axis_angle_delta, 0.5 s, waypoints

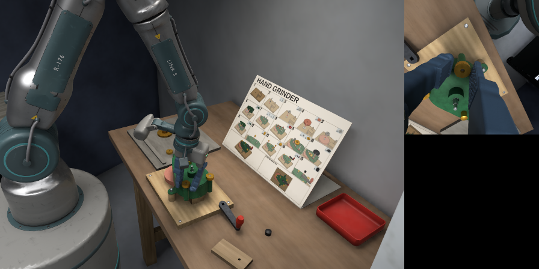R 348 -157 112, -5 12 -99, -33 94 13, 30. Base. Camera -213 -674 759, 66 52 -54, 62 -78 1

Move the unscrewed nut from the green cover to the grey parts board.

position: 1.7 -0.4 0.0; rotation: 0.01 -0.01 -1.00 69.2
base: 0.0 0.0 0.0
